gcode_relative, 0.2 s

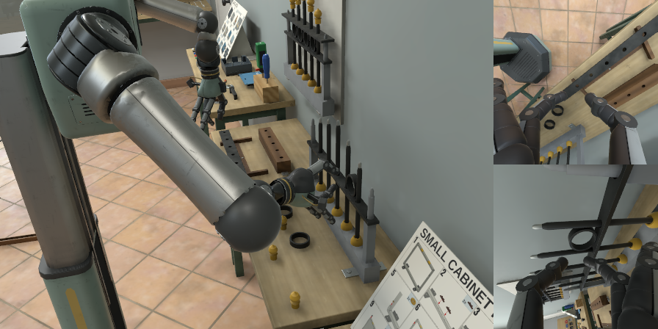R 536 -58 1012, 89 41 -22, -18 -13 -98, 23, tips 0 -21 145, 23 99 132, 0 20 146, -23 102 129. L 320 465 1001, 0 1 -100, 71 71 0, 27, tips 0 24 145, 23 -102 129, 0 -22 147, -23 -102 129. Base. Camera 178 -1009 1618, 14 87 -48, 98 -20 -8

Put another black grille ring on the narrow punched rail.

T1 G91 G1 X-8.4 Y-0.5 Z-0.9
T2 G91 G1 X0.0 Y0.0 Z0.0 A0.0 B0.0 C0.0 S27.5
